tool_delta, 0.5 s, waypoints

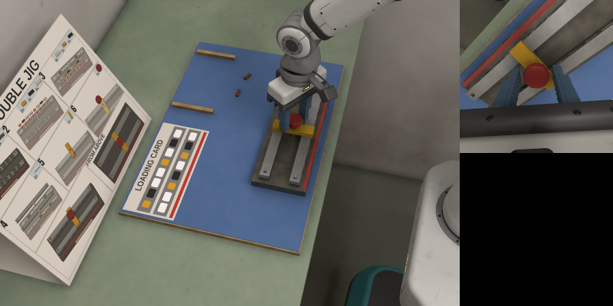R 101 910 828, -1 100 1, -78 0 -62, 42. Camera 991, -2 77 63, 100 3 0

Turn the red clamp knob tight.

R500500500500500497462
